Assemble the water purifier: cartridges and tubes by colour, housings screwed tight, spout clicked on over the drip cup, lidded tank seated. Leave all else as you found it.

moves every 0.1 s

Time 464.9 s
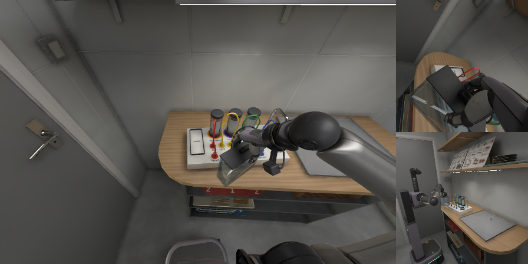C547 R532587308500600500440500580051t513508605i518572606m503572606r490572602e606571254 E493547

R441490495500464501500
R442493502500464501500
R442497513500463501500
R444500524500464501500
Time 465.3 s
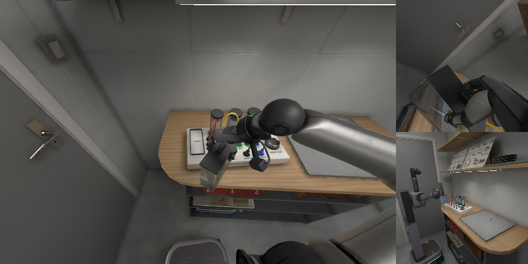C547 R514585308501600500413501550051t513508605i518572606m503572606r490572602e599555265 E493547

R448503538501465501500
R453505549501468501500
R461505558501472501500e451496556
R469504564501477501500
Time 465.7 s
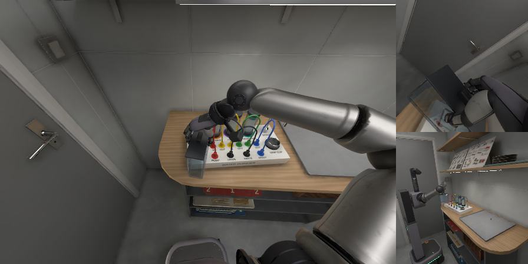C547 R499587321501600500401501515051t513508605i518572606m503572606r490572602e585547282 E493547

R478502568501482501500i499494500m501494499
R486501569501486501500
R495502567501490501500
R503506562501493500500
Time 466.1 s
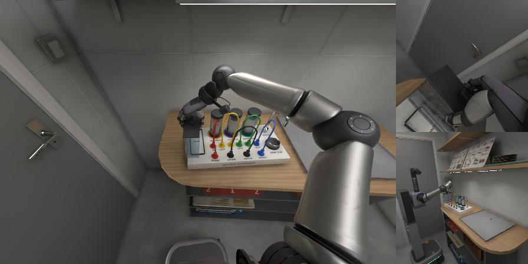C547 R493588343500600499400500497051t513508605i517572606m503572606r490572602e570550295 E493547

R509511546501496500500
R511514528
R509512513
hold
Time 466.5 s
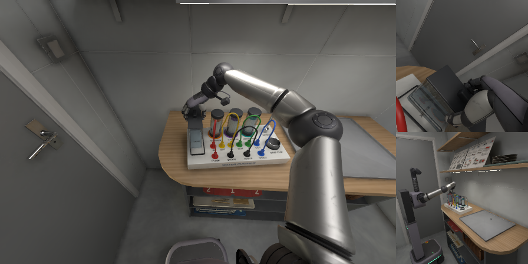C547 R496592355500600499400500493051t513508605i517572606m503572606r490572602e563554300 E493547

hold
hold
R500499499
hold
hold
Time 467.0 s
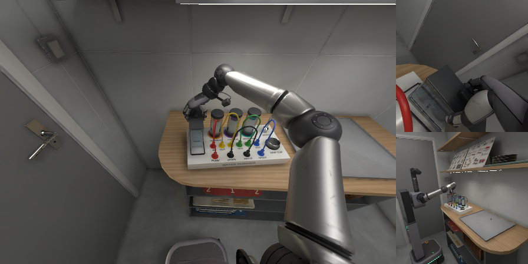C547 R497593356500600500400500493051t513508605i517572606m503572606r490572602e563554300 E493547

hold
hold
R499498497
hold
hold
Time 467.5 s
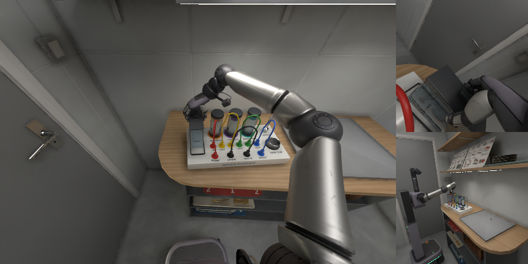C547 R497593356500600500400500493051t513508605i517572606m503572606r490572602e563554300 E493547

hold
hold
R500503495500499500500
R501508491500498500500
R501511491
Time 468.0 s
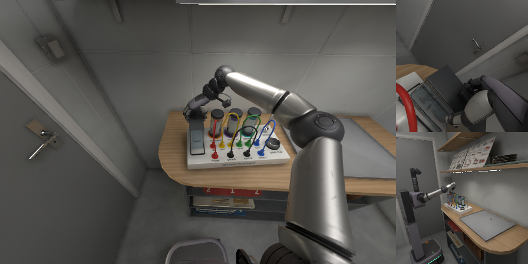C547 R497594355500600500400500493051t513508605i517572606m503572606r490572602e565555300 E493547

R501511493
R500510496
R499508498
R499506499
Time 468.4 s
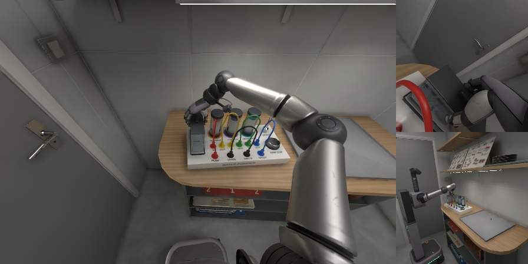C547 R498598353500600500400500492051t513508605i517572606m503572606r490572602e566556299 E493547

R499503499
hold
hold
hold
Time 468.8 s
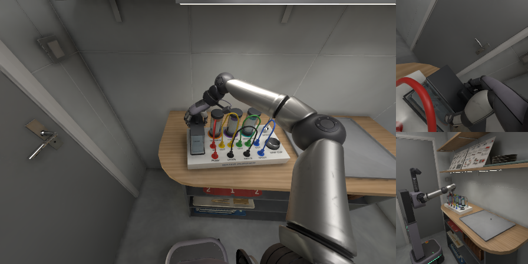C547 R498599353500600500400500492051t513508605i517572606m503572606r490572602e566556300 E493547

R499499498t500507500i500497500m500497499r500499500
Rt499500500i500499500m500499500r500500501
Rt500499500i500502500m500502500r500502500
R499499499t500498500i500503500m500503500r500503500
Rt500497500i500504500m500504500r500504499
Rt500492500i500507500m500507500r500507500
